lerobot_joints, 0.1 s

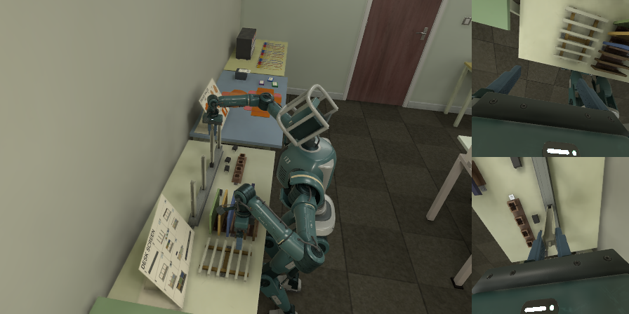R joints 111 47 -112 69 -75 89 -71, 553 -367 298, 0 0 -100, 100 -1 0, 21. L joints 107 98 -77 125 106 -115 30, 269 420 353, 0 0 -100, 0 -100 0, 110. Torso joints 375. Base. Camera 203 1287 1342, 10 -81 -58, -99 -16 5
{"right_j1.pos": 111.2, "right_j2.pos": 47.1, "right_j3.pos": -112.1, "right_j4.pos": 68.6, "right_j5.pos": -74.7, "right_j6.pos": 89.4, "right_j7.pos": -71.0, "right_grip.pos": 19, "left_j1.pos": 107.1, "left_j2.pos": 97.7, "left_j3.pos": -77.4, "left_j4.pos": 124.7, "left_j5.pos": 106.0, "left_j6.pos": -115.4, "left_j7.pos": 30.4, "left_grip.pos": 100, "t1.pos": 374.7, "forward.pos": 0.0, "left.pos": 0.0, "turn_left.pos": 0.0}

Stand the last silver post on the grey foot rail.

{"right_j1.pos": 110.8, "right_j2.pos": 47.4, "right_j3.pos": -112.2, "right_j4.pos": 69.3, "right_j5.pos": -75.0, "right_j6.pos": 88.9, "right_j7.pos": -70.6, "right_grip.pos": 1, "left_j1.pos": 107.1, "left_j2.pos": 97.7, "left_j3.pos": -77.4, "left_j4.pos": 124.7, "left_j5.pos": 106.0, "left_j6.pos": -115.3, "left_j7.pos": 30.4, "left_grip.pos": 100, "t1.pos": 374.7, "forward.pos": 0.0, "left.pos": 0.2, "turn_left.pos": 0.0}
